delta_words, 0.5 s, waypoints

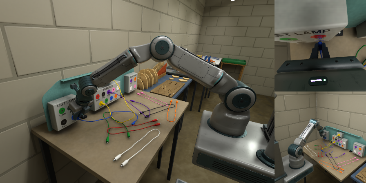R -300 423 668, -41 87 26, 52 -1 85, 11. Base. Camera 492, 2 37 93, 100 -4 0

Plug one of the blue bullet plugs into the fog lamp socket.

R left 11 away 8 tipleft 1 close 11 B500500500
